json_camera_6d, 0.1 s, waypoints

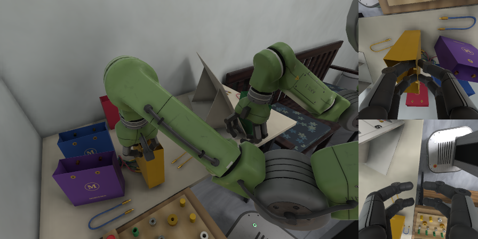R 204 62 568, -10 79 60, 63 52 -58, 16, tips 18 -16 131, 18 16 130, -18 16 130, -18 -16 130. L -112 80 484, -13 55 82, -90 28 -33, 0, tips 19 4 146, 18 -8 146, -18 -7 147, -18 5 146. Base. Camera 509, -2 -81 -59
{"right": {"position": [0.204, 0.062, 0.568], "rotation": [0.771, -0.317, 0.553, 0.629, 0.517, -0.580], "gripper": 0.016, "thumb": [0.018, -0.016, 0.131], "index": [0.018, 0.016, 0.130], "middle": [-0.018, 0.016, 0.130], "ring": [-0.018, -0.016, 0.130]}, "left": {"position": [-0.112, 0.080, 0.484], "rotation": [0.412, 0.784, -0.464, -0.902, 0.278, -0.331], "gripper": 0.000, "thumb": [0.019, 0.004, 0.146], "index": [0.018, -0.008, 0.146], "middle": [-0.018, -0.007, 0.147], "ring": [-0.018, 0.005, 0.146]}, "base": [0.000, 0.000, 0.000]}

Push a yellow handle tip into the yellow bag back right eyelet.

{"right": {"position": [0.203, 0.061, 0.569], "rotation": [0.771, -0.317, 0.553, 0.629, 0.517, -0.581], "gripper": 0.016, "thumb": [0.018, -0.017, 0.131], "index": [0.018, 0.016, 0.131], "middle": [-0.018, 0.016, 0.131], "ring": [-0.018, -0.016, 0.131]}, "left": {"position": [-0.105, 0.090, 0.478], "rotation": [0.362, 0.791, -0.493, -0.926, 0.245, -0.287], "gripper": 0.000, "thumb": [0.019, -0.011, 0.138], "index": [0.018, 0.014, 0.134], "middle": [-0.018, 0.017, 0.133], "ring": [-0.018, -0.017, 0.133]}, "base": [0.000, 0.000, 0.000]}
